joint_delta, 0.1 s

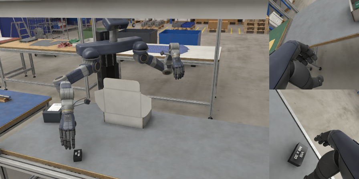R joints 58 83 -73 47 67 -60 10, 628 -550 96, 0 0 -100, 93 -38 0, 96, tips 15 -13 123, 21 106 124, 4 106 125, -13 107 122, -28 104 103. L joints 85 64 -46 118 86 -97 -5, 381 327 193, 8 -4 -100, -90 42 -9, 41, tips 16 -19 124, 21 -75 125, 4 -74 125, -12 -75 122, -27 -77 109. Torso joints 486. Base. Camera 1712 -806 793, -80 47 -37, 51 86 -3

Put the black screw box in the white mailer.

R488494500483497510496500t500507502i500495501m500497500r500497500l500498501 L499500500500500500500500t500500500i500500500m501499500r500500500l500500500 B500500500
